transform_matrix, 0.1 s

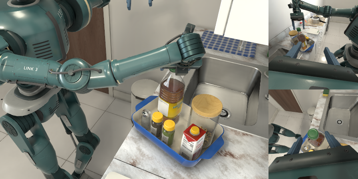R 552 84 279, -29 61 -74, 90 43 -1, 77. L 317 316 374, 35 -85 -40, -93 -27 -24, 78. Camera 711 -607 746, -32 71 -63, 91 42 1
right matrix: -0.312 0.904 -0.293 0.552 0.667 0.428 0.610 0.084 0.677 -0.005 -0.736 0.279; gripper: 0.077
left matrix: -0.102 -0.933 0.346 0.317 -0.456 -0.265 -0.850 0.316 0.884 -0.244 -0.398 0.374; gripper: 0.078

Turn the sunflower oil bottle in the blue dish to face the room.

right matrix: -0.309 0.906 -0.290 0.546 0.667 0.424 0.613 0.100 0.678 -0.004 -0.735 0.269; gripper: 0.062
